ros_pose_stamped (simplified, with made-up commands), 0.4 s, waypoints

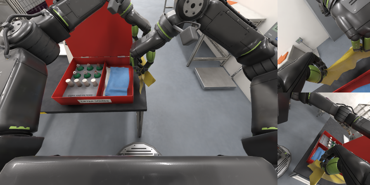R 379 -12 204, -1 0 -100, 1 100 0, 0, tips 16 44 123, 23 55 125, 4 53 125, -13 49 121, -28 51 109. L 550 -12 203, 0 0 -100, 0 100 0, 0, tips 15 -43 122, 20 -56 125, 4 -52 123, -13 -50 122, -28 -52 110. Base. Head 0 55. Camera 96 -1 469, 57 0 -82, 0 -100 0
right_pose: {position: {x: 0.3786, y: -0.0120, z: 0.2037}, orientation: {x: -0.006, y: -1.000, z: -0.001, w: 0.003}}
right_gripper: {position: 0.0000}
right_thumb: {thumb_x: 0.0159, thumb_y: 0.0437, thumb_z: 0.1226}
right_index: {index_x: 0.0232, index_y: 0.0553, index_z: 0.1253}
right_middle: {middle_x: 0.0037, middle_y: 0.0529, middle_z: 0.1246}
right_ring: {ring_x: -0.0128, ring_y: 0.0490, ring_z: 0.1213}
right_little: {little_x: -0.0279, little_y: 0.0510, little_z: 0.1091}
left_pose: {position: {x: 0.5500, y: -0.0119, z: 0.2034}, orientation: {x: 0.001, y: -1.000, z: 0.002, w: 0.001}}
left_gripper: {position: 0.0000}
left_thumb: {thumb_x: 0.0149, thumb_y: -0.0427, thumb_z: 0.1223}
left_index: {index_x: 0.0196, index_y: -0.0561, index_z: 0.1251}
left_middle: {middle_x: 0.0044, middle_y: -0.0524, middle_z: 0.1235}
left_ring: {ring_x: -0.0126, ring_y: -0.0502, ring_z: 0.1219}
left_little: {little_x: -0.0278, little_y: -0.0517, little_z: 0.1096}
base: {forward: 0.0000, left: 0.0000, turn_left: 0.000}
head: {pan: 0.000, tilt: 0.962}

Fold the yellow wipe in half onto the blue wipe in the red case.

right_pose: {position: {x: 0.3954, y: -0.0200, z: 0.1734}, orientation: {x: -0.004, y: -1.000, z: -0.003, w: 0.003}}
right_thumb: {thumb_x: 0.0181, thumb_y: 0.0664, thumb_z: 0.1114}
right_index: {index_x: 0.0200, index_y: 0.0396, index_z: 0.1183}
right_middle: {middle_x: 0.0048, middle_y: 0.0466, middle_z: 0.1208}
right_ring: {ring_x: -0.0127, ring_y: 0.0495, ring_z: 0.1211}
left_pose: {position: {x: 0.5675, y: -0.0205, z: 0.1736}, orientation: {x: 0.001, y: -1.000, z: 0.002, w: -0.001}}
left_thumb: {thumb_x: 0.0185, thumb_y: -0.0655, thumb_z: 0.1112}
left_index: {index_x: 0.0196, index_y: -0.0399, index_z: 0.1181}
left_middle: {middle_x: 0.0048, middle_y: -0.0475, middle_z: 0.1213}
left_ring: {ring_x: -0.0126, ring_y: -0.0510, ring_z: 0.1219}
left_little: {little_x: -0.0277, little_y: -0.0521, little_z: 0.1096}
base: {forward: 0.0000, left: -0.0007, turn_left: 0.000}
head: {pan: 0.002, tilt: 0.960}
